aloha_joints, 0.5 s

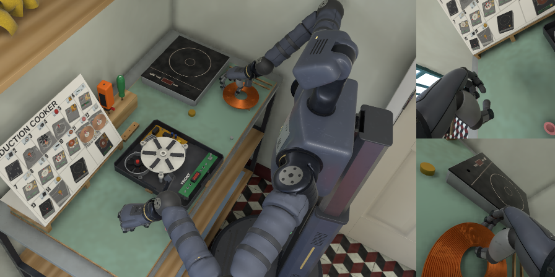R joints 53 97 -104 121 -4 -33 102, 353 -456 852, 7 -1 -100, 97 -23 7, 42, tips 15 18 124, 24 75 125, 6 75 125, -10 41 57, -21 40 52. L joints 66 74 -82 122 43 -61 64, 490 311 963, -1 1 -100, -100 -6 1, 6, tips 17 -31 106, 18 -63 108, 6 -43 74, -10 -40 66, -22 -39 59. Torso joints 756. Base. Camera 209 910 2253, 9 -61 -79, -96 -25 8
[1.144, 1.290, -1.426, 2.136, 0.750, -1.068, 1.114, 0.07, 0.017, -0.031, 0.106, 0.018, -0.063, 0.108, 0.006, -0.043, 0.074, -0.010, -0.040, 0.066, -0.022, -0.039, 0.059, 0.919, 1.689, -1.820, 2.110, -0.069, -0.569, 1.784, 0.44, 0.015, 0.018, 0.124, 0.024, 0.075, 0.125, 0.006, 0.075, 0.125, -0.010, 0.041, 0.057, -0.021, 0.040, 0.052, 0.756, 0.000, 0.000, 0.000]

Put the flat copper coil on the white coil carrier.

[1.144, 1.294, -1.425, 2.139, 0.752, -1.067, 1.113, 0.07, 0.017, -0.031, 0.106, 0.017, -0.062, 0.108, 0.006, -0.043, 0.074, -0.010, -0.040, 0.066, -0.021, -0.040, 0.059, 0.999, 1.752, -1.824, 2.170, 0.067, -0.572, 1.642, 0.29, 0.017, 0.047, 0.116, 0.022, 0.060, 0.122, 0.005, 0.061, 0.121, -0.011, 0.042, 0.057, -0.021, 0.041, 0.052, 0.755, 0.000, 0.000, 0.000]
